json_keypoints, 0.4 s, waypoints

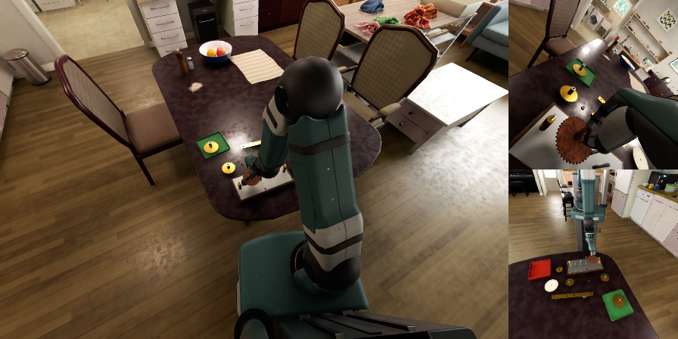R 465 145 126, 2 1 -100, 95 30 2, 2, tips 14 34 124, 17 58 125, 6 44 67. Base. Camera 10 168 863, 54 -4 -84, -8 -100 0
{"arm": {"points": [462.5, 143.7, 246.3, 454.7, 141.3, 126.0, 475.7, 148.0, 126.6], "thumb": [14.3, 33.9, 124.0], "index": [16.9, 58.1, 125.3], "middle": [6.2, 43.8, 67.2]}, "base": [0.0, 0.0, 0.000]}

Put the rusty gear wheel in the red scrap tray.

{"arm": {"points": [464.3, 140.6, 313.0, 457.7, 139.7, 192.7, 476.8, 145.6, 193.3], "thumb": [18.3, 49.9, 119.1], "index": [18.8, 43.1, 119.5], "middle": [6.3, 43.8, 63.6]}, "base": [0.1, 0.0, 0.000]}
